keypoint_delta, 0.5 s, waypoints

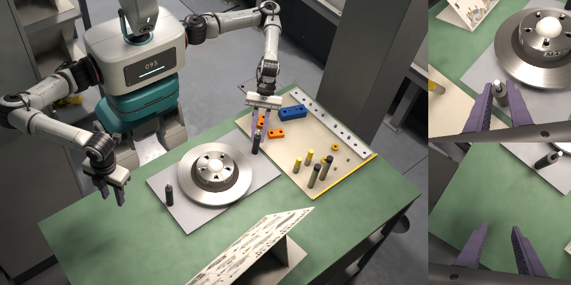R -266 1201 706, 0 100 0, 90 0 -44, 44. L 204 1310 1034, -12 76 -63, -98 0 19, 24. Base. Camera 1414, 3 79 61, 100 -3 0

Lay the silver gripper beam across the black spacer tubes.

R500500500 L500482500486501504515501498 B500500500
